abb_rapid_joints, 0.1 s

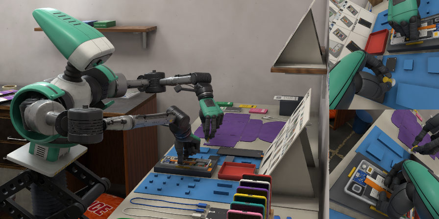R joints 114 38 -101 100 115 -50 -35, 512 -1 21, 0 1 -100, 5 100 1, 7, tips 17 31 107, 18 63 108, 6 43 74, -10 40 66, -22 39 59. L joints 95 60 -69 105 95 -65 -12, 562 164 74, 0 0 -100, -57 82 0, 4, tips 15 -36 125, 24 -55 126, 6 -56 125, -10 -43 56, -22 -42 51. Torso joints 129. Base. Camera 907 -1483 614, -29 92 -25, 96 29 -2
T_ROB_R: MoveAbsJ [113.8,37.9,-100.9,99.7,115.1,-50.2,-34.9], vmax, fine, tool0;
T_ROB_R: g_MoveTo 6.7;
T_ROB_R: Set_thumb [17.4,31.2,106.9];
T_ROB_R: Set_index [17.8,62.5,107.8];
T_ROB_R: Set_middle [6.3,43.3,74.3];
T_ROB_R: Set_ring [-10.1,40.4,65.8];
T_ROB_R: Set_little [-21.8,39.2,59.2];
T_ROB_L: MoveAbsJ [94.7,59.5,-69.1,104.5,94.6,-65.5,-12.5], vmax, fine, tool0;
T_ROB_L: g_MoveTo 4.5;
T_ROB_L: Set_thumb [15.3,-36.1,124.6];
T_ROB_L: Set_index [24.4,-55.1,125.7];
T_ROB_L: Set_middle [6.4,-56.0,125.0];
T_ROB_L: Set_ring [-9.9,-42.7,56.1];
T_ROB_L: Set_little [-21.9,-41.9,51.0];
Set_torso [129.0];
Set_base [0.0,0.0,0.0];

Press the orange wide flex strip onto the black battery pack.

T_ROB_R: MoveAbsJ [113.8,37.8,-100.9,99.7,115.1,-50.2,-34.9], vmax, fine, tool0;
T_ROB_R: g_MoveTo 6.1;
T_ROB_R: Set_thumb [17.4,32.0,106.7];
T_ROB_R: Set_index [17.9,63.1,108.1];
T_ROB_R: Set_middle [6.2,43.3,74.4];
T_ROB_R: Set_ring [-10.1,40.4,65.7];
T_ROB_R: Set_little [-21.5,39.3,59.3];
T_ROB_L: g_MoveTo 0.0;
T_ROB_L: Set_thumb [15.9,-46.8,121.3];
T_ROB_L: Set_index [22.1,-47.2,122.7];
T_ROB_L: Set_middle [6.3,-51.2,122.6];
T_ROB_L: Set_ring [-10.0,-42.7,56.5];
T_ROB_L: Set_little [-21.5,-42.0,51.0];
Set_base [-0.1,0.0,0.0];
